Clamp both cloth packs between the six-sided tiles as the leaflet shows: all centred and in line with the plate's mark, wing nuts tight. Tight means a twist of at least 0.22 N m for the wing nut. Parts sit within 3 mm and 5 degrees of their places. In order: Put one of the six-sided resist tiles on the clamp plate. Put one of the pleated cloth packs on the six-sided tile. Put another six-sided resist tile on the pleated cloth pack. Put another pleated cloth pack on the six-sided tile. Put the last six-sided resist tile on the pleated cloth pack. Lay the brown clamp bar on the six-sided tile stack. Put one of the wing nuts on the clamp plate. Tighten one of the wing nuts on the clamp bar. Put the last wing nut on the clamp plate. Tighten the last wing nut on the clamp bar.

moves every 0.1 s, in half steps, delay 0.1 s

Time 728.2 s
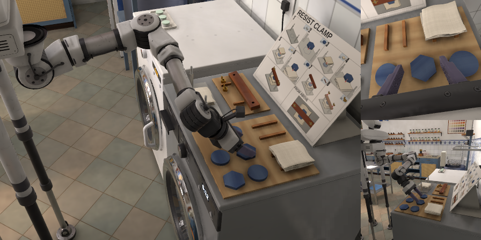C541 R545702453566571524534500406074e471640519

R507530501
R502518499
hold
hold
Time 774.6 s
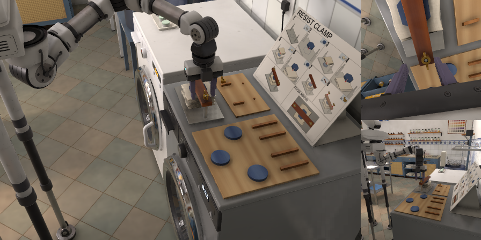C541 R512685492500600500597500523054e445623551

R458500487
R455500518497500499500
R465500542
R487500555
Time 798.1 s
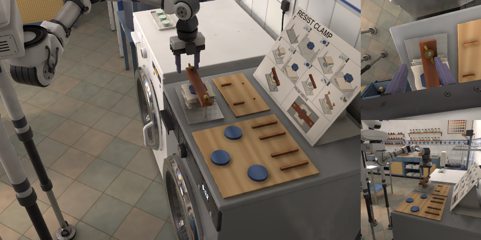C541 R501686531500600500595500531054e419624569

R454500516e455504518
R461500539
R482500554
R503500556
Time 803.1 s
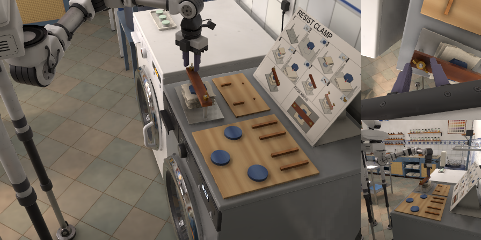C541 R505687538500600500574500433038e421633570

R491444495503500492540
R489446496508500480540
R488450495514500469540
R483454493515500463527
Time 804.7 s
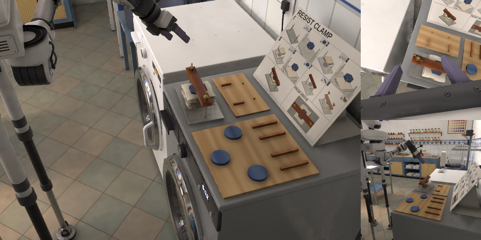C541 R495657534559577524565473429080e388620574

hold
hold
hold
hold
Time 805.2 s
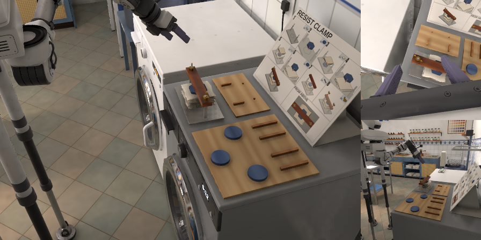C541 R495657534559577524565473429080e388620574

done
